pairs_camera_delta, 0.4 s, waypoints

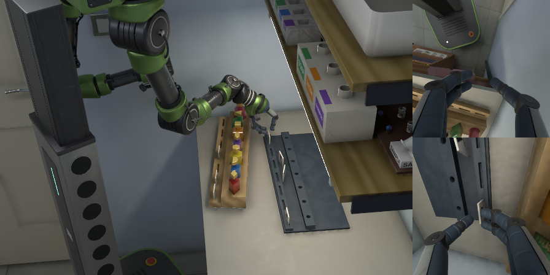R 226 -32 2132, 36 74 56, -93 32 18, 11, tips 0 -22 145, 12 7 146, -12 6 145. L -157 -106 2154, 5 81 58, -20 -56 80, 31, tips 0 25 146, 12 -23 147, -12 -24 147. Base. Camera 2108, -5 -81 -59

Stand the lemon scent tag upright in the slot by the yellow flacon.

R: position x=+0 y=+23 z=+16 rotation rx=-0.1 ry=-0.7 rz=+0.1 grip=-1 thumb thumb_x=+0 thumb_y=+0 thumb_z=+0 index index_x=+0 index_y=-1 index_z=-1 middle middle_x=+0 middle_y=-1 middle_z=+0 | L: position x=+0 y=+0 z=+0 grip=+1 thumb thumb_x=+0 thumb_y=+0 thumb_z=+0 index index_x=+0 index_y=+0 index_z=+0 middle middle_x=+0 middle_y=+0 middle_z=+0 | base forward=+0 left=+0 turn_left=+0.0
